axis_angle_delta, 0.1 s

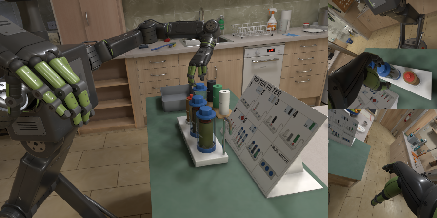R 310 -382 462, 0 0 -100, 100 0 0, 96, tips 15 -12 123, 21 106 124, 4 106 125, -13 107 122, -28 104 102. L 472 331 262, 1 -1 -100, 48 88 0, 59, tips 15 -10 125, 23 -83 125, 7 -83 125, -10 -40 66, -21 -39 59. Base. Camera 543 -652 595, -21 88 -42, 98 19 -9

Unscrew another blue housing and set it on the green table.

right position: 0.0 0.0 0.0; rotation: 0.26 -0.95 0.19 0.1
left position: 0.0 -2.9 0.1; rotation: 0.02 -0.01 -1.00 22.5; gripper: 5.8; thumb: 0.0 0.0 0.0; index: 0.0 0.0 0.0; ring: 0.0 0.0 0.0; little: 0.0 0.0 0.0
base: 0.0 0.0 0.0
